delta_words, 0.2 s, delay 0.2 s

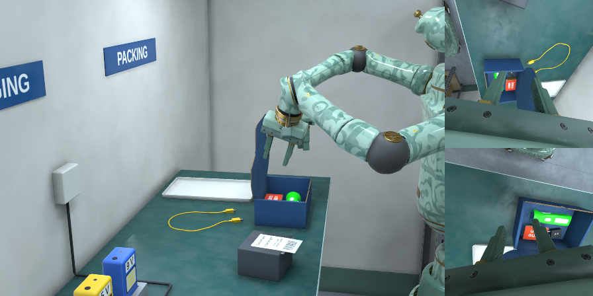R 265 479 1779, 3 99 -14, 19 -14 -97, 45. L 138 411 1413, -19 92 34, -91 -29 30, 45. Base. Camera 670, 0 26 97, 100 2 0

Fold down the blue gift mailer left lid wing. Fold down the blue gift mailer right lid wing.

R left 46 up 19 away 63 tipnear 9 ccw 24 tipleft 12 L left 35 down 28 away 25 tipaway 8 ccw 2 tipright 10 B500500500
